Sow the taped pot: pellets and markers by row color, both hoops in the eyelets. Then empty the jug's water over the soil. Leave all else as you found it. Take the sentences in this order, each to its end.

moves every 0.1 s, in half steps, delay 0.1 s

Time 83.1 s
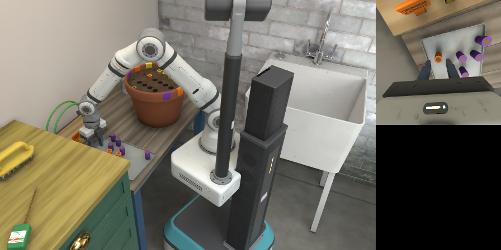C538 R399747527500600500560500580038e466622527

R500530502
R500528500
R500520500
R500510500
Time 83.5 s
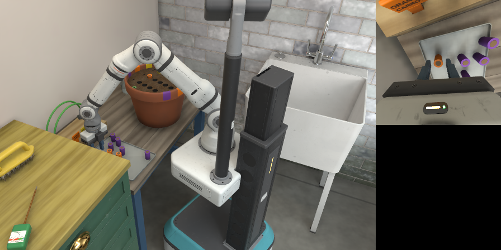C538 R399753527500600500560500580038e463625528

hold
hold
R500498500500500500475
hold
hold
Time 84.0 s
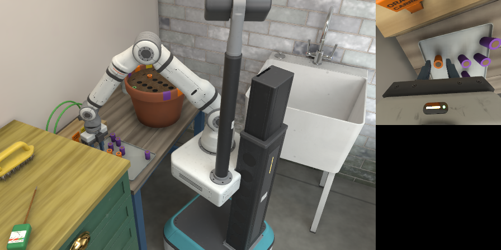C538 R399753527500600500560500580038e462625528

hold
hold
hold
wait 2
R500488500
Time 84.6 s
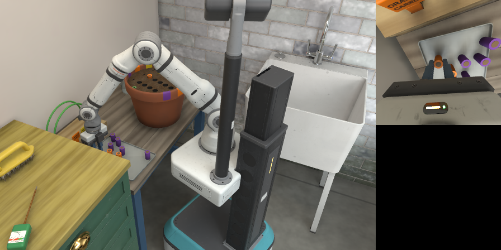C538 R399753527500600500560500580022e462625528

R502474500
R502446502
R505424505
R511404517
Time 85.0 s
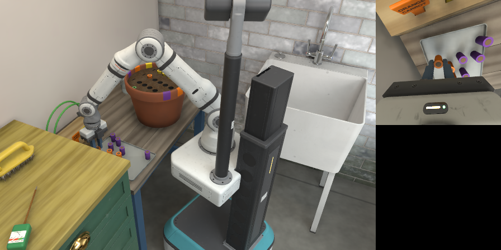C538 R399746527500600500560500580022e465623528

R521398529
R531400544
R538408555
R544418564502502500500
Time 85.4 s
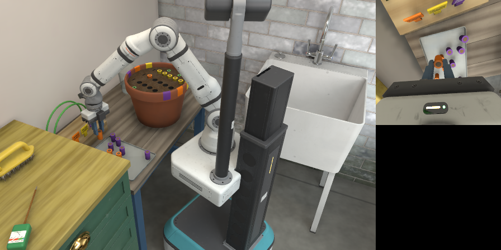C538 R404726534500600500560501580022e477613530

R547424572
R550432576
R552436579500502498500
R555442583
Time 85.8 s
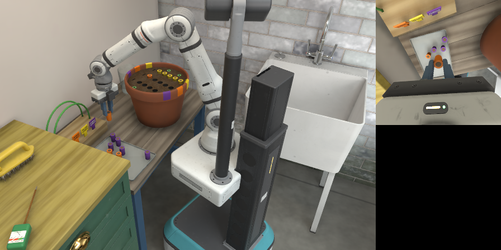C538 R413711548499600500561500579022e492606534

R555446585
R557450587
R555450587502502500500
R557452587
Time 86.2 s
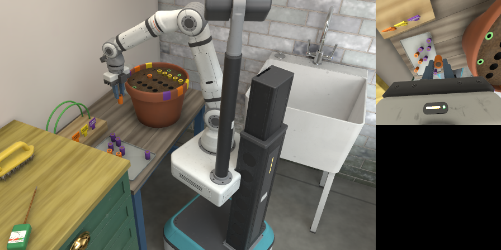C538 R424700565500600499562500579022e503602537

R557452587
R557452587
R555452587500502500500
R557456587
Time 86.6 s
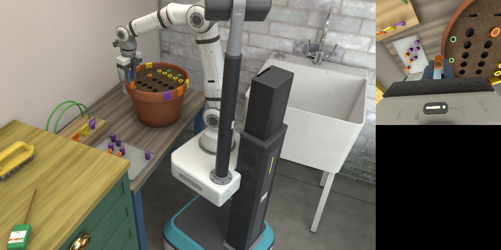C538 R436690583500600500562501578022e512600539

R558460590502502498500
R560470592502502498500
R560482592
R558506590502502500500
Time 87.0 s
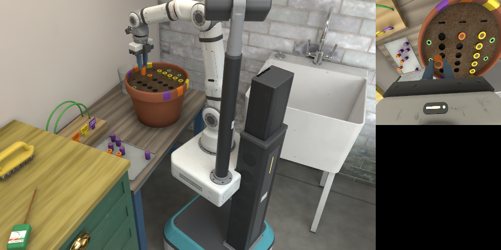C538 R448683601500600499564501577022e516599542

R553532583502502500500
R537560561
R521574535
R508560513
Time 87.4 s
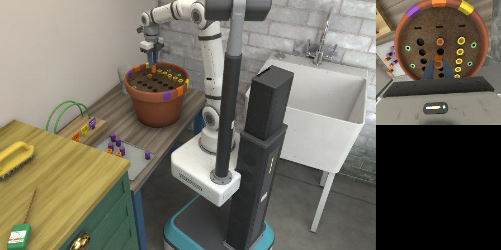C538 R457691616500600500564500576022e515600548

R503538504
R500518500
hold
R500502498
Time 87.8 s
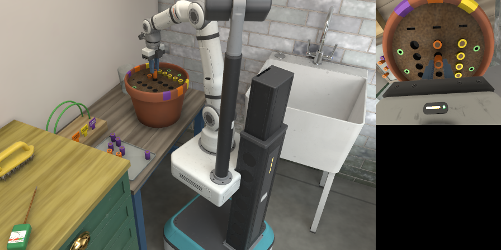C538 R458698617500600500564500577022e513601551

hold
R500500500
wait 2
R500506500
R498514500
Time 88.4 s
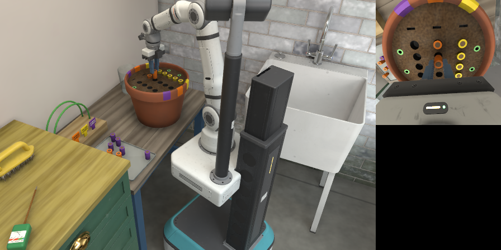C538 R458698617500600500564500577022e513602551

R498526500
R500534500
R500538500
R500536500
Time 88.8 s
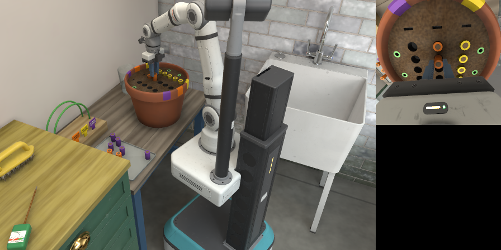C538 R457704617500600500564500577022e511602553

R500536500
R500532500
R500526500
R500522500
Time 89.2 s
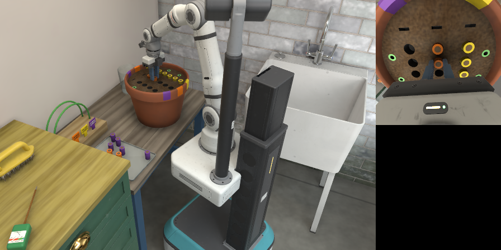C538 R457709617500600500564500577022e510603555

R502520500
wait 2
R502510500
R502502500500500498510
R502498500
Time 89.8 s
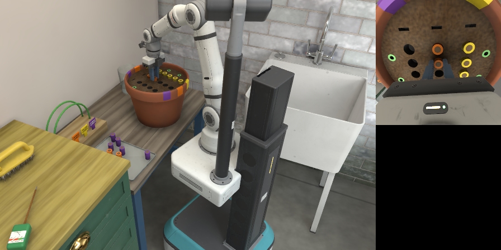C538 R457709617500600500564500577022e510603555

hold
hold
hold
hold
R500488500
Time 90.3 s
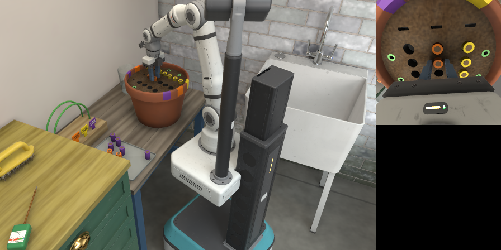C538 R458709617500600500564499577032e510603555

R497472496
R489452477
R477444455500502500500
R463454427
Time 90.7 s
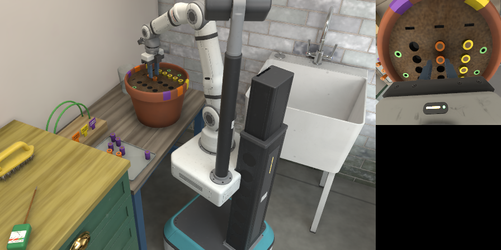C538 R456702614500600500565499576032e511602552

R452472408498504500500
R446488397
R444498393498504500500
R446506393
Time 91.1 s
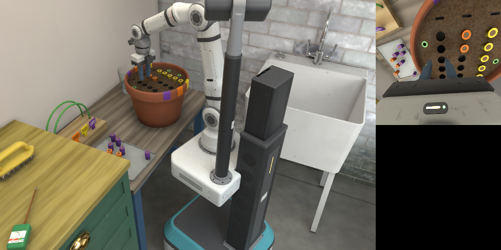C538 R446697596501600500566499575032e513600544

R444510393500502502506
R444514393498502502500
R444514393498504500500
R446518395498504500500
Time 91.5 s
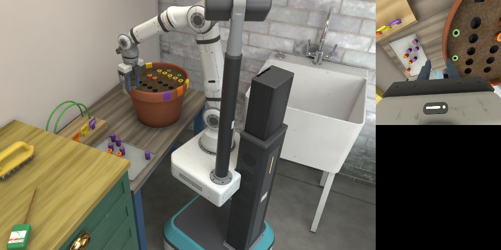C538 R435699574500600500568500574038e512599538

R444522395
R446530397498502500500
R447538399498504500500
R449550404
